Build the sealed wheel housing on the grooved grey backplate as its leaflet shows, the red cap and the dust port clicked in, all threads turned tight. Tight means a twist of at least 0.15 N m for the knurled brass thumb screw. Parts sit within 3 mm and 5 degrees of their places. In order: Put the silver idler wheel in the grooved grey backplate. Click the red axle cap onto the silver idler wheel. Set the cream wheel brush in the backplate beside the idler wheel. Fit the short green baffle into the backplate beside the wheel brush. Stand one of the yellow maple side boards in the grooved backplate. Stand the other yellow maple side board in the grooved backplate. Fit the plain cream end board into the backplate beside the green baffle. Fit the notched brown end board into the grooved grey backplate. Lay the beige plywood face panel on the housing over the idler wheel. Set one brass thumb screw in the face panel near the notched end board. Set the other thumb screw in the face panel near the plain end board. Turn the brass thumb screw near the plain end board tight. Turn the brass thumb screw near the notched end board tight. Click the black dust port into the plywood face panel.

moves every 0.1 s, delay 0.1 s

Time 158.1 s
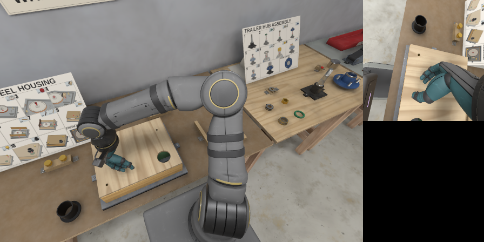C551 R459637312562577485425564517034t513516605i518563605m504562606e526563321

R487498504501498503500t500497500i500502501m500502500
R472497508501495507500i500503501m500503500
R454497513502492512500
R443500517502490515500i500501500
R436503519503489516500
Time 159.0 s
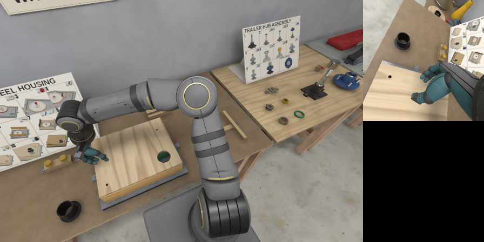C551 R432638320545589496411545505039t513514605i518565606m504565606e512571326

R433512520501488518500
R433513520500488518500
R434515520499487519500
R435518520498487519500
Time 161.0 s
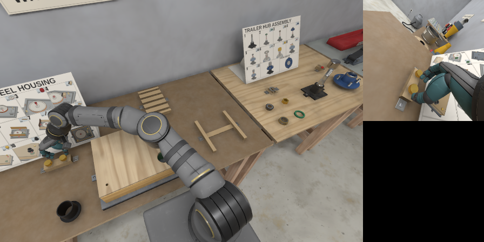C551 R385653333500600500403500474039t513514605i518565606m504565606e486602325

hold
R501507501t500504499i500497499m500498499
R501515501t501516497i500489498m500494498
R501521501t500504500i500497500m500498500e499514502
R501521500t501514497i500491498m500494499
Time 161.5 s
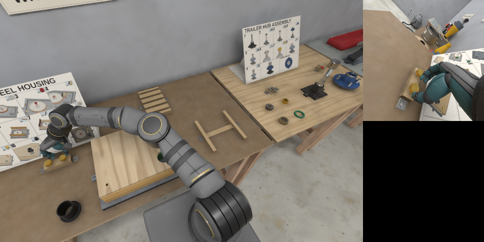C551 R385655333500600500403500474031t513519604i518561605m504563605e486603325

R501515500t499494502i500504501m500501501
Ri500504501
Rt499491501i500505501
Rt500496500
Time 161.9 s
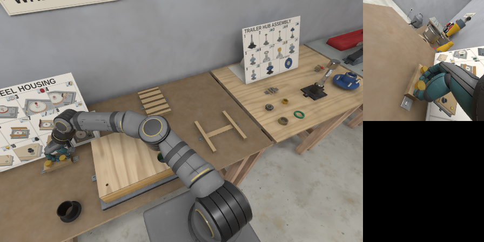C551 R385661333500600500403500474028t513520605i518561605m504561605e486607325

hold
hold
Rt500504500i500497500m500497500
Rt500506500i500491500m500495500
Ri500494500m500495500
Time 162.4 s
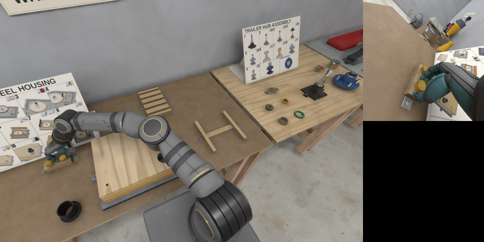C551 R385661333500600500403500474032t513517605i518562605m504562605e486607325

Rt500505500i500494500m500495500
Rt500504500i500496500m500495500
Rt500502500i500499500m500495500
Rt500505498i500495498m500499499
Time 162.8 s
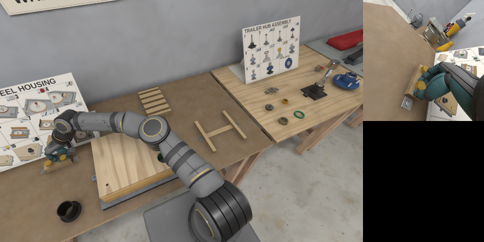C551 R385661333500600500403500474020t513522605i518555606m504556606e486607325

Rt501511496i500491497m500498498
R501497500t501511497
R501488500m500496499
R502476500500499500500i499492498
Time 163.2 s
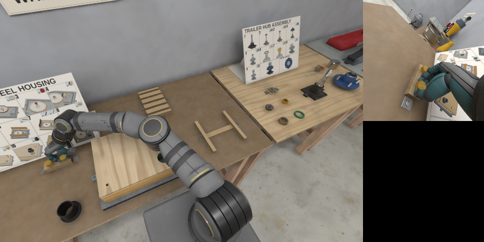C551 R385661333500600500403500474018t513524604i518554605m504555605e486607325

R507469498500492500500t501511497
R513467494500484500500
R520470490500478500500t501513496i499491497m500496498
R526473486500475500500t502515496i499490497
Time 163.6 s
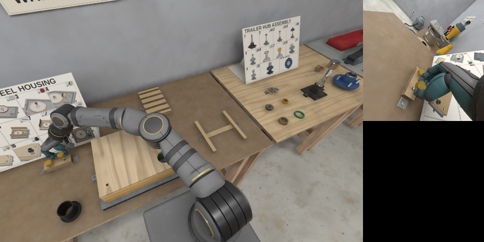C551 R386654332500600500405500469018t513524604i518554605m504555605e487604326

R531477483499473500500m500495498
R535480482499473500500i499489497
R537483481500473500500
R539484480500473500500
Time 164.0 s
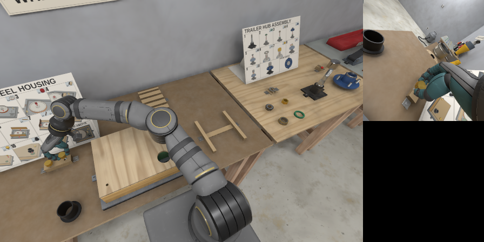C551 R394646328500600500417500444018t513524604i518554605m503555605e491601329

R540485479500473500500e521500512
R541486478500473499500
R541487478499473499500
R542487478499473499500
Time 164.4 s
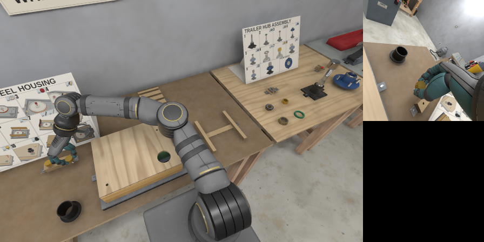C551 R406642321499600500436500423018t513524604i517554606m503554605e498600333

R542488478499473499500
R542489478500473500500
R541490478500473500500
R540491478500473499500
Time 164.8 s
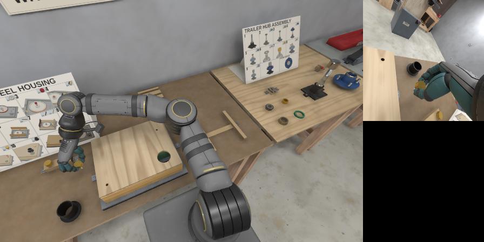C551 R419638314500600500461500408018t513524604i517554606m503554605e504599335

R539493479499472499500
R537495480499472499500t501515495i500489496m500496499e508504503
R536498481499473499500e506505503
R533501482500473500500e505508503
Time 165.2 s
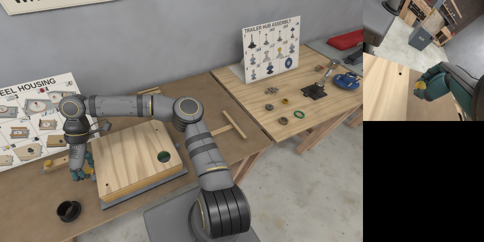C551 R431636308500600500489500401018t513524604i517554606m503554605e508599337

R528506485500474500500e502508502
R522511489500476500500
R514510493500483499500
R508507496500490499500
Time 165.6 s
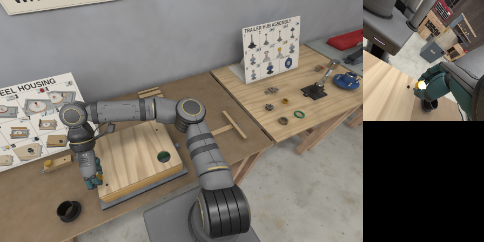C551 R440637303499600500517500401017t512524604i518553605m503555605e509601338

hold
hold
hold
hold
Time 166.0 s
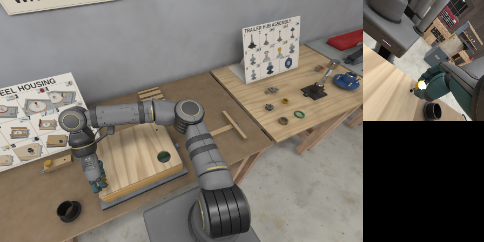C551 R442639302500600500526500403017t512524604i518553605m503555605e509602338

hold
R500500501
R500503501
R500505501
R500507501
R501507501
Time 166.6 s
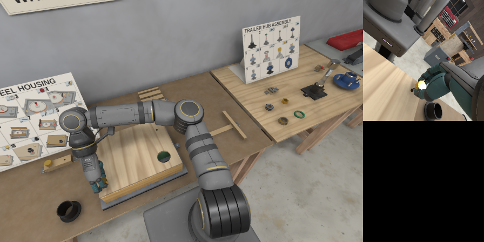C551 R442640302500600500526500403017t512524604i518553605m503555605e509602338

R501507500
R501507500
R501507500
R501508500
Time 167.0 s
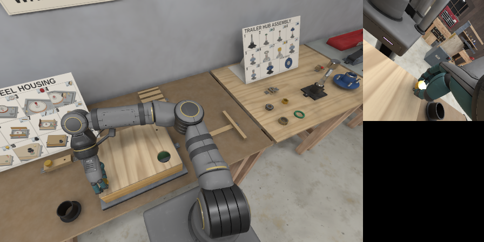C551 R442642302500600500526500403017t512524604i518553605m503555605e509603338

R501507500
R501505500
R500503500
hold
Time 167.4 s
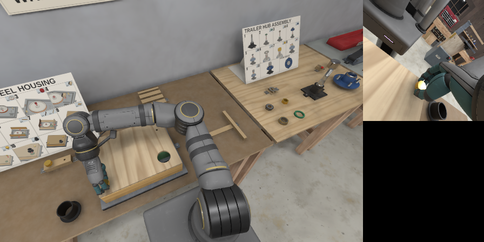C551 R442645302500600500526500403017t512523604i518553605m503554605e509604338

R500501500
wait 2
R500495500
R500489500
R500484500
R501480500
R501482500
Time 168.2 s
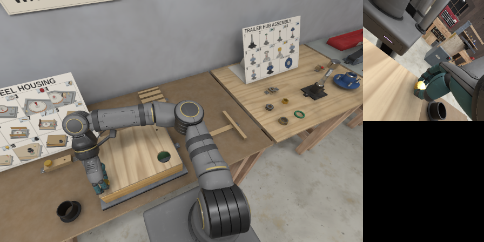C551 R442643302501600500526500403017t513523604i518553605m503554605e509603338

hold
Rt500505499m500497499
Rt499489504i500507503m500502501
Rt500492503i500505502m500502501
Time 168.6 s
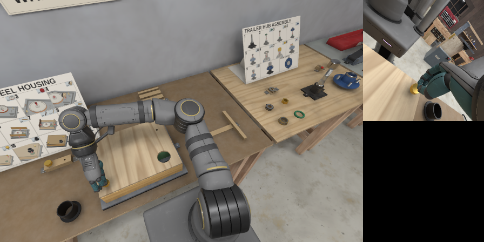C551 R442639302500600500526500403000t513536600i517545602m503550604e509601338

Rt500492503i500506502
Rm500501501
R500501501
R499503501
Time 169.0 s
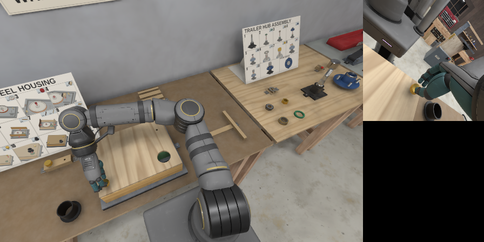C551 R442639302500600500526500403012t513527604i517551605m503552605e509601337

R497505501
R497506501
R496506502
R497506502
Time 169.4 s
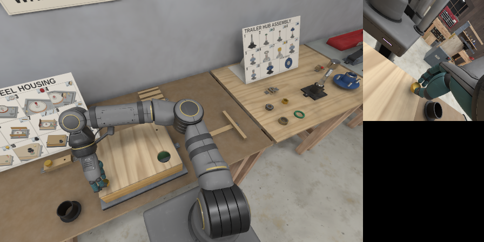C551 R441640302500600500526500403013t513526605i517552605m503553605e508602337

R498507501
R499509501
R500500501
hold
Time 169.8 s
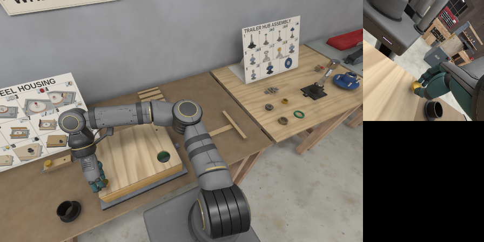C551 R440641302500600500526499403013t513526605i518552605m503553605e507602337

hold
hold
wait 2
R500496501
R500493501
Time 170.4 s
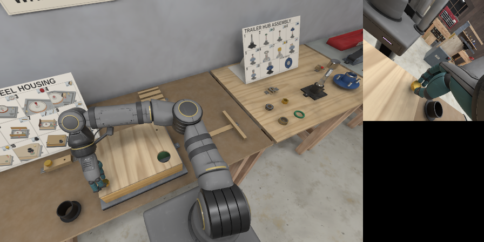C551 R440641303500600500526500403013t513526605i518553605m503553605e508602337

hold
R500495500
hold
hold
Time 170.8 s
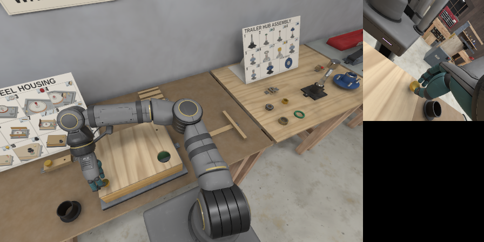C551 R440639303500600500526500403013t513526605i518552605m503553605e507601337

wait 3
R500499501
R498498502
R496497502
R495498502
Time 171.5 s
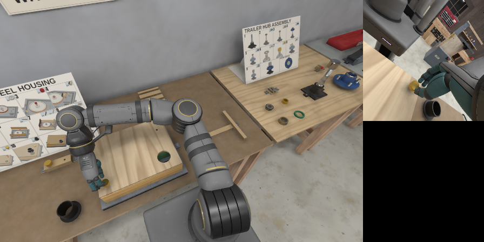C551 R440639303500600500526500403013t513526605i518552605m503553605e507601337

R497501501
R499504501
R500506501
R501507500
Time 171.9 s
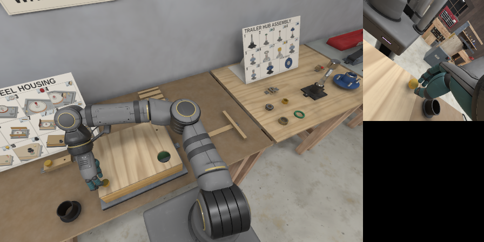C551 R439639303500600500526500403013t513526605i518552605m503553605e506601336

R501508500
R501508500
R501507500
R500499501
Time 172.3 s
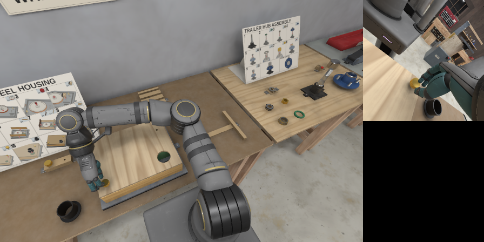C551 R439641303500600500526500403013t513526605i517551605m503553605e506601337

R500499501
hold
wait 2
Ri501501501
hold
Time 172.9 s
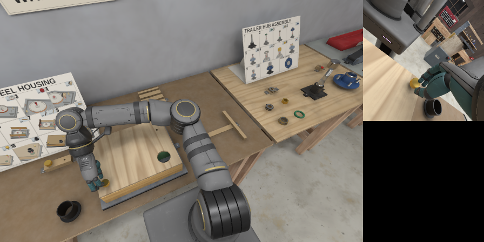C551 R439641303500600500526500403013t513526605i518552606m503553605e506601337

R501497501
R501494501
Ri500501500
R501495500
Ri499500499
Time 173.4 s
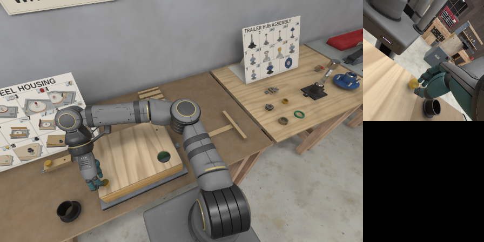C551 R439639303500600500526500403014t513526605i518553606m503553605e506601336

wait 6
R500500501
hold
hold
hold
hold
R500498500
R500495500
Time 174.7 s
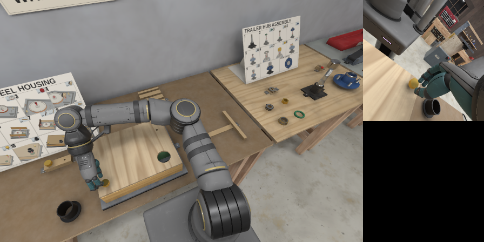C551 R439639303500600500526500403013t513526605i517553605m503553605e506600336

R500493500
R501492500
R501491501
R500491501
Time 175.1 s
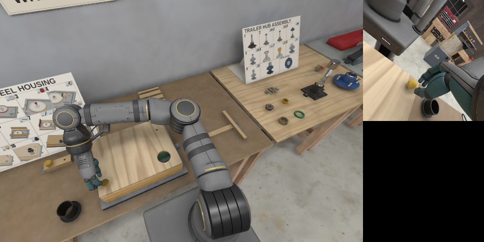C551 R438638303500600500526500403013t513526605i517553605m503553605e506600336

R500492501
R500496500
R501501500
R501504500
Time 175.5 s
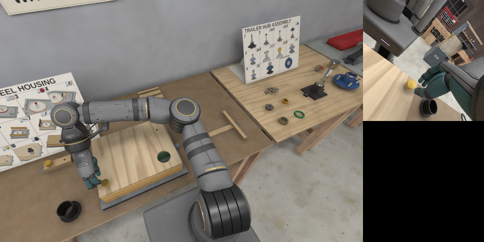C551 R438636303500600500526500403013t513526605i517553605m503553605e506599336

R501507500
R501507500
R501508500
R501507500
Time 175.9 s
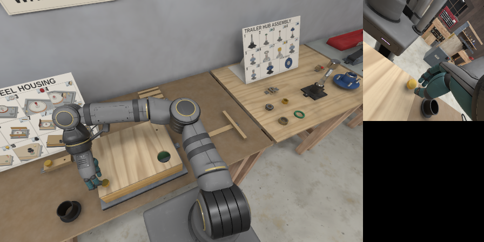C551 R438638303500600500526500403013t513526605i517553605m503553605e506599336

R500506501
R500504501
hold
hold
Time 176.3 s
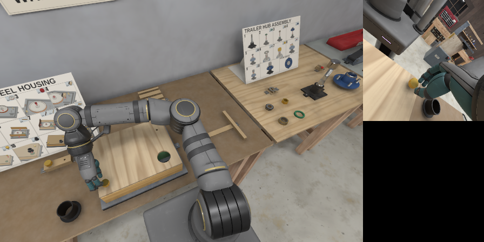C551 R438640303500600500526500403013t513526605i517553605m503553605e506600336

hold
R501500501500508501500
R502499502500516501500
R502499503500523501500e523500507
R503499503500525500500
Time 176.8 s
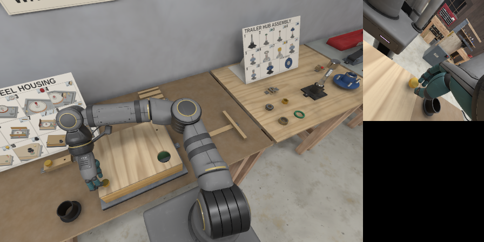C551 R438640303500600500520500402013t513526605i517553605m503553605e508600337

R502499503500526500500
R503500502500527500500
R503499502500527500500
R503500502500527500500
